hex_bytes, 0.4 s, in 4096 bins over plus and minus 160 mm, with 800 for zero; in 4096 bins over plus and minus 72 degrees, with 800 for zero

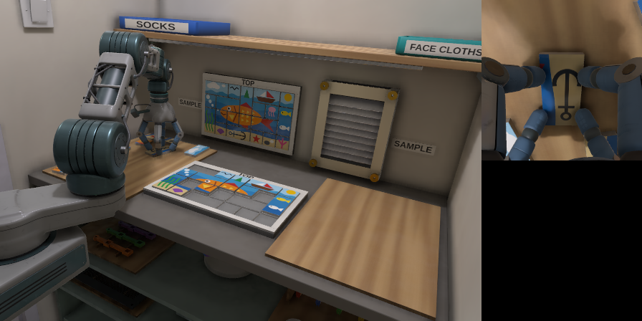R -253 425 1151, 0 100 1, -9 -1 100, 55, tips 0 -38 156, 37 0 156, 0 36 156, -38 0 156. Base. Camera 455, 2 37 93, 100 -6 0

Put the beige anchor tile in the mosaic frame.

7FA7E97628008007F2BFF8008008007F38008008007E67F681A8007F5800800800
